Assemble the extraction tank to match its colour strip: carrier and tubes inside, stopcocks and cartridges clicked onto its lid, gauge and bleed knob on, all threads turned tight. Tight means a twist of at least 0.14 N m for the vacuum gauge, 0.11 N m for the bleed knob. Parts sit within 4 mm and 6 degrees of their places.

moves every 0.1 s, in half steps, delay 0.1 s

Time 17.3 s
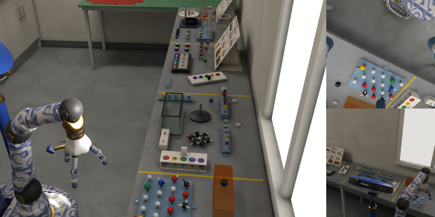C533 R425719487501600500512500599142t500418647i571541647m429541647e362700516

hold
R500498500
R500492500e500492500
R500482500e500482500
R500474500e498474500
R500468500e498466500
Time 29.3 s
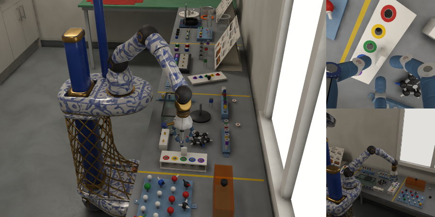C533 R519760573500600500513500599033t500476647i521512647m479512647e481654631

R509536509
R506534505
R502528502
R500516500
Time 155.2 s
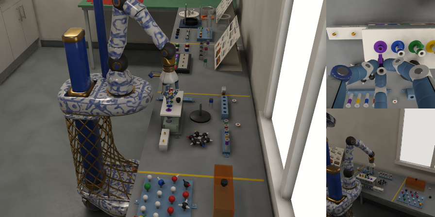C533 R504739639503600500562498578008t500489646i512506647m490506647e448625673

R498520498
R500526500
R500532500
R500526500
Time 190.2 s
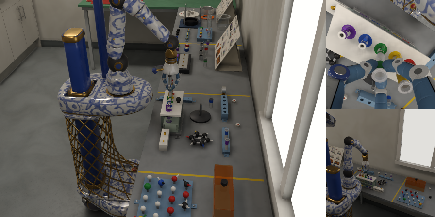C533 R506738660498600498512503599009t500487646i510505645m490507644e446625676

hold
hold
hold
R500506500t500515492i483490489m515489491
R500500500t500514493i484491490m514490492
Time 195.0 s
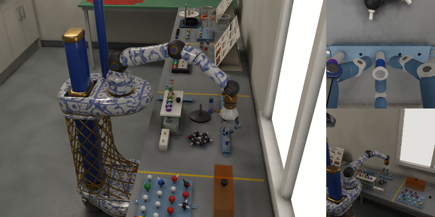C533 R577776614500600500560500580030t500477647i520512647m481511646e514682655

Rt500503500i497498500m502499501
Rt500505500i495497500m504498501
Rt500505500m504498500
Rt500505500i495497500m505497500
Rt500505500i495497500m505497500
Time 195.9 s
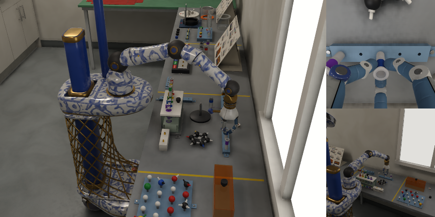C533 R577775614500600500560500580012t500486647i512507648m488507648e514682655

Rt500510494i487492491m513492491
R500496500t500511494i486492491m514492491
R498474500
R494446502m513493493e493468513
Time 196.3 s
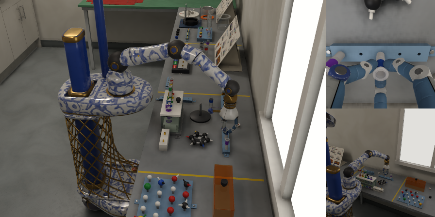C533 R577775614500600500560500580010t500487646i511507646m489506646e514682655

R477416512500496500500
R454400522500490500500
R431400534500484500500
R413412541502480502500
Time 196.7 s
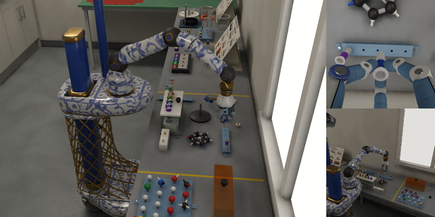C533 R570756618501600499555500583010t500487646i511507646m489506646e509667659

R402424548502476502500
R394432551500474502500
R390438553500474502500e401416540
R392442555500476504500
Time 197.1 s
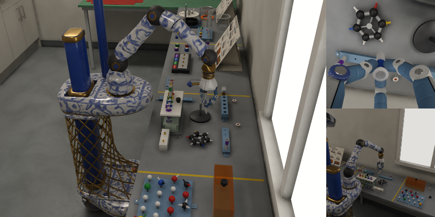C533 R545738630502600500538500593010t500487646i511507646m489506646e484639670

R390442553500476504500
R388442551502474504500
R388446553502474504500
R392456553500478504500i487491493
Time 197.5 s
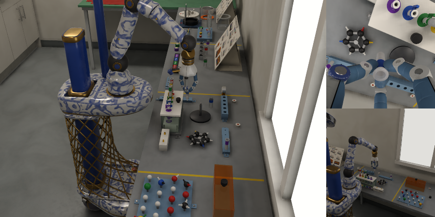C533 R525727640501600500522500598010t500487646i511507646m489506646e464629674

R403484546500484502500
R425514534500490502500
R457536520
R485542509
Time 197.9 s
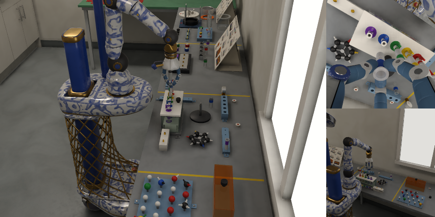C533 R506726649501600500512500599010t500487646i512507647m489506646e439624674

R496528502
hold
hold
hold
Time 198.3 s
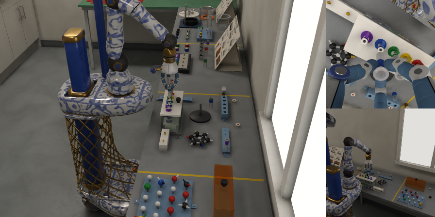C533 R505731650500600500512500599010t500487646i512507647m489506646e441624674

R504504498502500504500
R504508498504500506500
R502510498
R500510500500500502500
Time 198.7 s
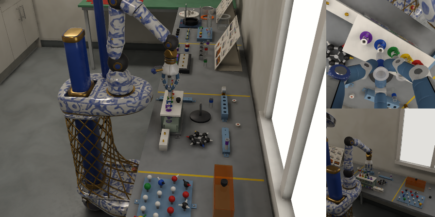C533 R505733650498600502512498599010t500487646i512507647m489506646e444625674

R500510500
R500508500
R500506500
R498506500
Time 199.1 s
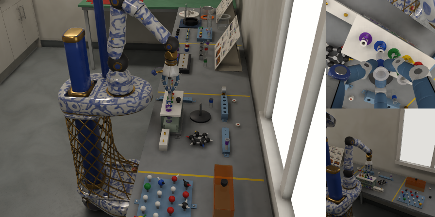C533 R505735650497600502512499599010t500487646i512507647m489506646e446625674

R500508500
R500508500
R500506500i486491491
hold
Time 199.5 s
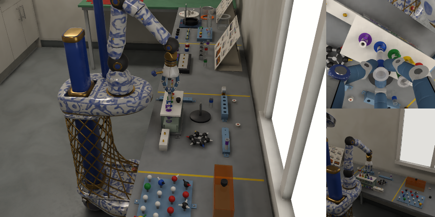C533 R505736650497600502512499599010t500487646i511507647m489506646e447625674

hold
R500508502t500515492i481488488m518490489
R500512502t500516491i480487486m520489487
R500514502t500516491
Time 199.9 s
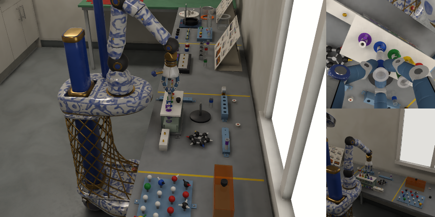C533 R505736650497600502512499599009t500487646i511506646m489506646e447625674

R498518500
R498520500
R500522500i479488486m520488487
R500522500
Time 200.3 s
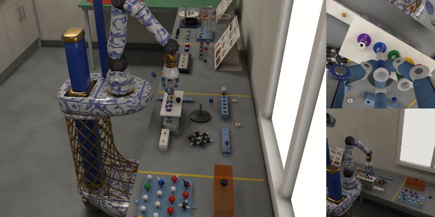C533 R505738650497600502512499599009t500488645i511507646m490506645e448625674

R500518500
hold
hold
hold
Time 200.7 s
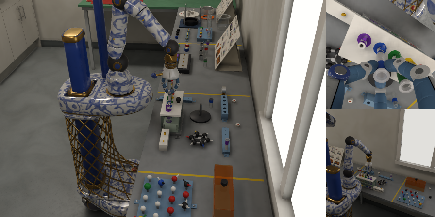C533 R505739650498600502512499599009t500488645i512507646m490505645e449625674

R498508500t500513493i480489488m517490489
R498500500t500512494i482489490m516491491
R500496500t500512494i483490490m515492491
R500494500t500511495m514492492
Rt500509495i486492492m512493493
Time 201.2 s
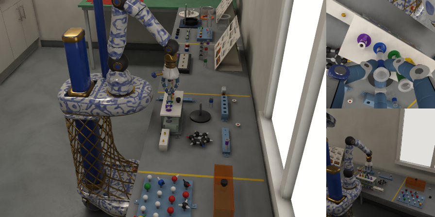C533 R505738650497600502512499599009t500487646i512507646m490506645e448625674

R500496500t500510495
Rt500511494i485492491m513493492
hold
Rt500508496i489494494m510494495
Rt500503499i496498498m503498498
Rt500499500i501500500m499500500
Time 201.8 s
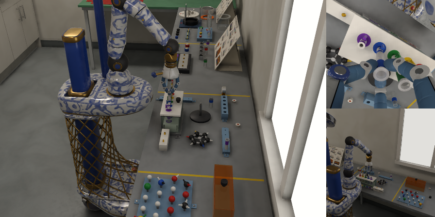C533 R505737650497600502512499599010t500487646i512507647m489506646e448625674

Rt500499500i501501500m499500500
Rt500498500i501501500m499501500
Rt500498499i502501499m498501499
Rt500495500i505503500m495503500
Rt500494500i506503500m494504500
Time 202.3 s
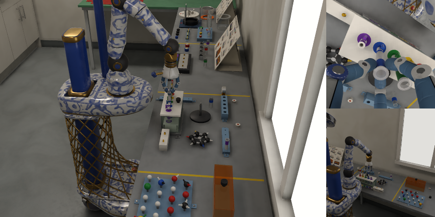C533 R505737650497600502512499599015t500484646i514508647m487507646e448625674

Rm494504501
Rt500497500
R500496500
R500476500
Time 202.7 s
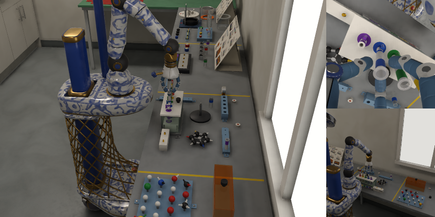C533 R505737650497600502512499599029t500478646i520511647m481511646e448625674

R502452498
R509430491
R523422482500502500500
R549446462500508500500
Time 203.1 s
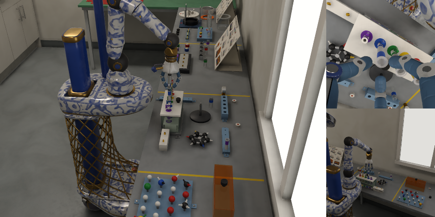C533 R507725649498600502512499599030t500477646i520511647m480511646e441624674

R574480444500512500500
R591514432500516500500
R592540428498520498500
R588554429498522496500
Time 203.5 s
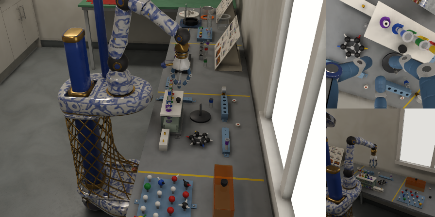C533 R520721638497600502520498598030t500477646i520511647m480511646e457627673

R589562431498522496500
R589566431496522496500e608560475
R587568431496522494500e598568470
R585568433498522494500e589576461
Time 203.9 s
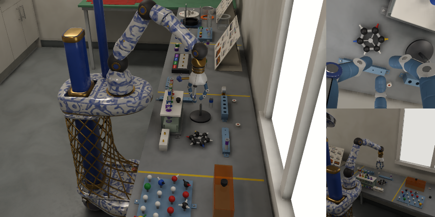C533 R540734622498600501536500593030t500477646i520511647m480511646e483638668

R585568431498522494500
R587568433498522494500
R587570433498522494500
R581574435498518496500
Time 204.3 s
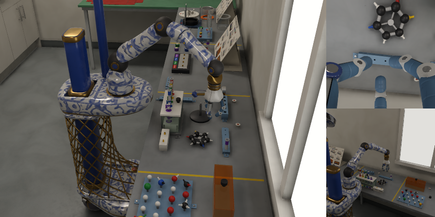C533 R561750606501600500552500585030t500477646i520511647m480511646e504663654

R572580442498514496500
R549582460
R526580478498504496500
R511564491
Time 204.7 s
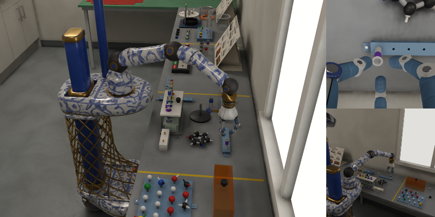C533 R573765596501600499559500581030t500477646i520511647m480511646e511682645

R504548498
R500526500
hold
hold
